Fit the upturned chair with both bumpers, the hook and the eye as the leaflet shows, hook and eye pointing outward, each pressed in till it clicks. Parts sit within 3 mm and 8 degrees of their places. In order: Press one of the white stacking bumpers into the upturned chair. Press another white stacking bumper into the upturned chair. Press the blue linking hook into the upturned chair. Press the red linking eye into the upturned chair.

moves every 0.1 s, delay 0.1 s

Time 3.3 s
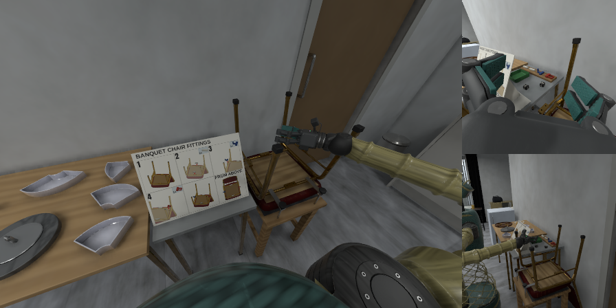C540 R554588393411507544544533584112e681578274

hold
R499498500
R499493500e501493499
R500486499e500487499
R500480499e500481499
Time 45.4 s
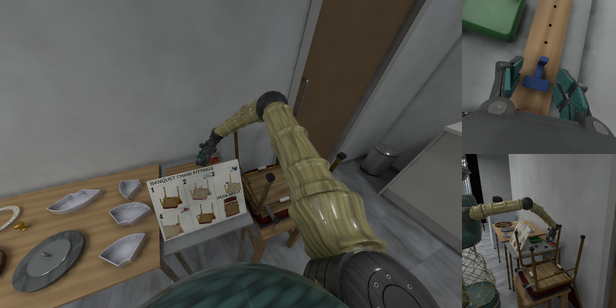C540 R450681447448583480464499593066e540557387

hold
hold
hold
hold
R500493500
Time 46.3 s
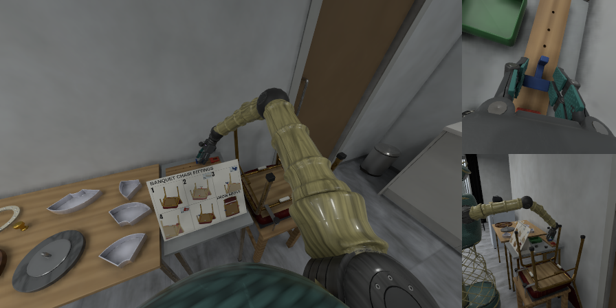C540 R449676447448583480464499593049e540554386

R486481494
R491487497
R497496499
hold
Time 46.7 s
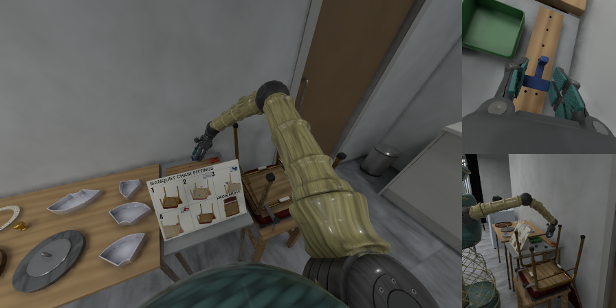C540 R444668445448583480464499593049e539548385

hold
hold
hold
R508488496500501499500
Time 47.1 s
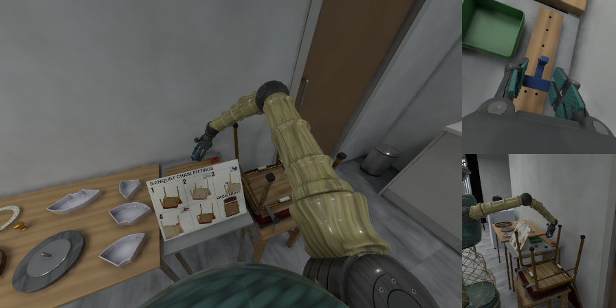C540 R444669445448583480464500593049e538548385

R518477492501501499500
R531475487501500498500
R540481482501500497500
R545488481
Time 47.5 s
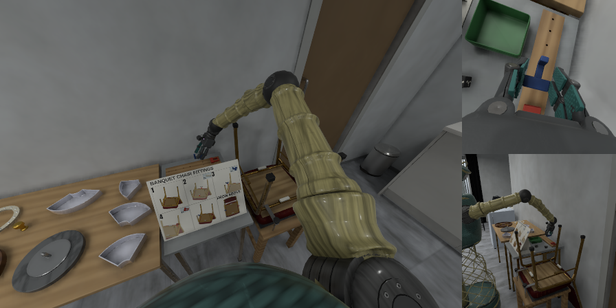C540 R451662442449584482465499594049e545539383

R546491481500500498500
R547494481e538481490
R549495481e541486490
R550498484e541490490
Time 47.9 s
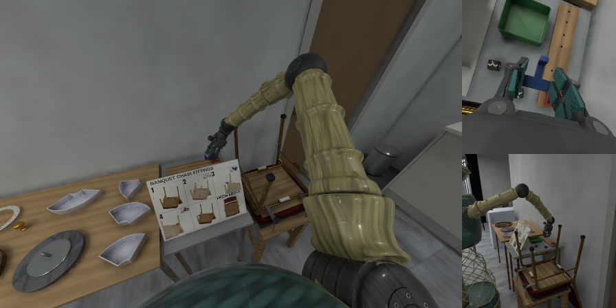C540 R471657434451585484466498594049e562527379

R550500487e539493490
R550502489499500499500e538496490
R550504490
R551505490499500499500
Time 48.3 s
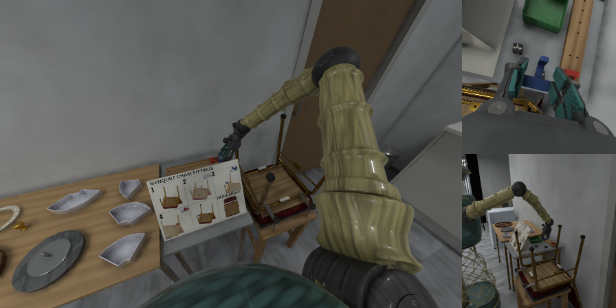C540 R493657428451585483466499594049e580524374

R550505488
R546504481
R537503473499499501500
R519504463499499502500e532499485
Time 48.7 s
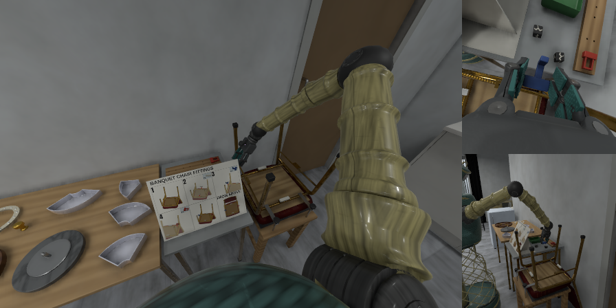C540 R514659423451585483467499594049e596523368

R503506459498499503500
R497514469
R498519484499499501500
R500514494
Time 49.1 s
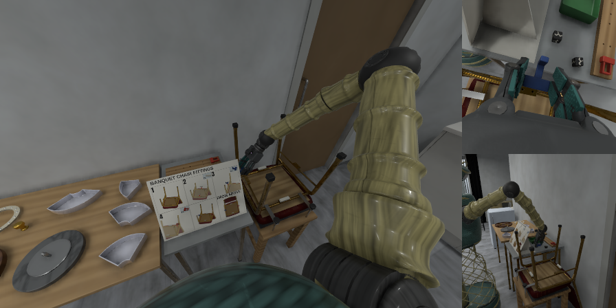C540 R519662408448583481466500594049e606524365

hold
R500499499
hold
hold
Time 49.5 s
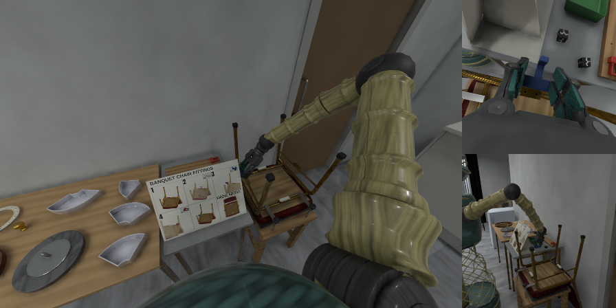C540 R519666407448583480465500594049e606526365

hold
R500500500
R500500500
hold
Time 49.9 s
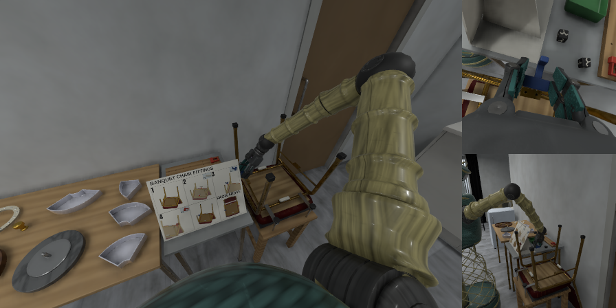C540 R519666407448583480465500594049e606526365

R499500500
hold
hold
R507506502
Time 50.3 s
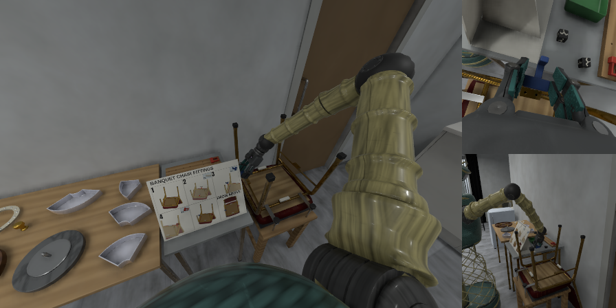C540 R519666407448583480465500594049e606526366

R514513504
R515517505
R512516504
R506512502501500500500
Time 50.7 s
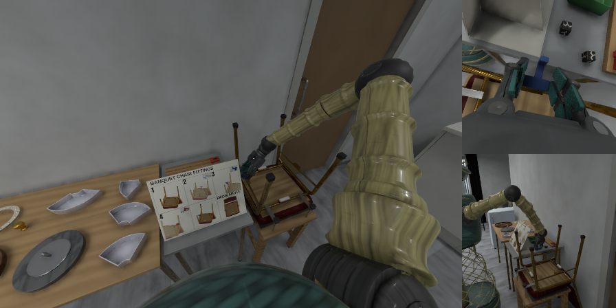C540 R524671408448583480465500594049e608530366

R502509500
R500507499
R500506500
R500505500
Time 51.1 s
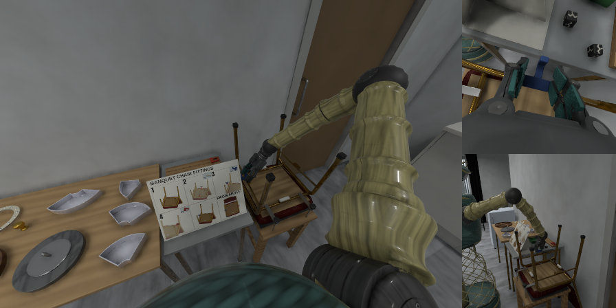C540 R525676409448583481465499594049e609534367

R500504499
R499502499
hold
hold
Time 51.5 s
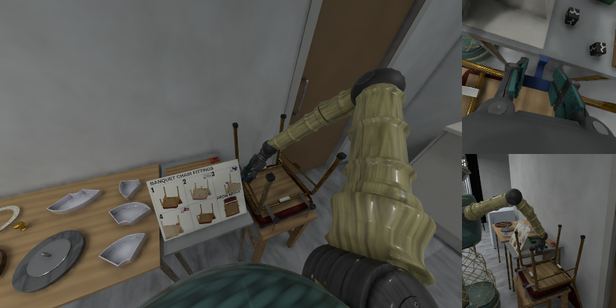C540 R526678409447583481465499594049e609535368

hold
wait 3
R500499499
hold
hold
